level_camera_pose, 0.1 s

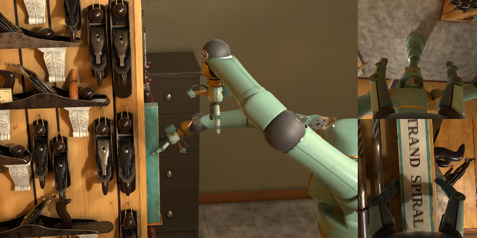R -89 817 1813, -86 50 -9, 10 0 -99, 52, tips 0 -32 96, 0 31 97. L 83 531 1323, 0 100 0, -10 0 100, 83, tips 0 50 96, 0 -49 97. Camera 949, 0 36 93, 100 0 0
R478704703414550491510500401052t500500500i500500500 L521633581500600500490500600083t500500500i500500500

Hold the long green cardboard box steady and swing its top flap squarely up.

R478704703414550491510500401053
